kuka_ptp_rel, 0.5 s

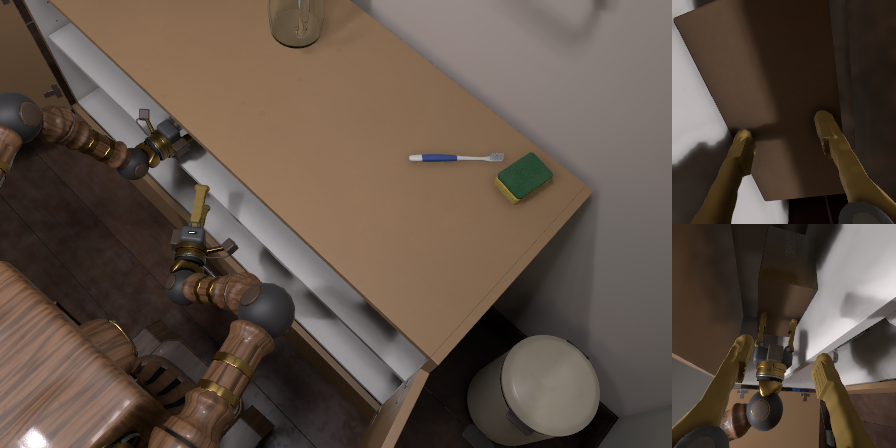R joints 87 -9 44 93 -18 72 -129, 485 162 652, 80 59 -10, -13 1 -99, 65. L joints 92 35 28 82 -36 62 -108, 655 327 639, 99 -7 -7, 7 -1 100, 66. Torso joints 163. Camera 163 -381 1846, 36 22 -91, 64 -76 7

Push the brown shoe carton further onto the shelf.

R: PTP_REL {A1 0.11, A2 0.06, A3 0.04, A4 0.24, A5 0.06, A6 0.11, A7 -0.07}
L: PTP_REL {A1 0.60, A2 0.80, A3 -0.46, A4 2.12, A5 -0.14, A6 1.20, A7 -0.70}
